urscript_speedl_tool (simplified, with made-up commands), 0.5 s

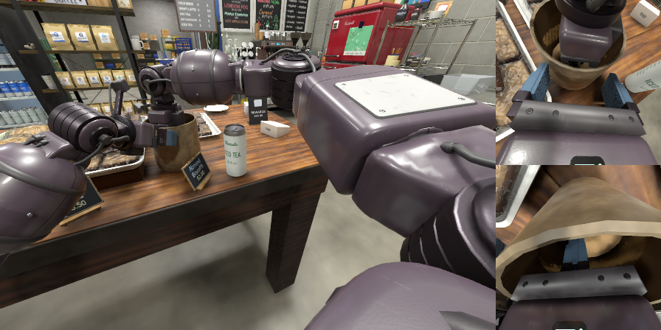R -236 237 509, 0 100 0, 16 0 99, 0. L -246 192 438, 18 47 87, 98 1 -21, 88. Camera 1339, 0 54 84, 100 0 0

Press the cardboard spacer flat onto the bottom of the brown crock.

right: speedl(in_tool([0.000, 0.001, 0.022, 0.00, 0.00, 0.00]), a=5)
right: rq_move(255)
left: speedl(in_tool([0.000, 0.000, 0.000, 0.00, 0.00, 0.00]), a=5)
left: rq_move(16)
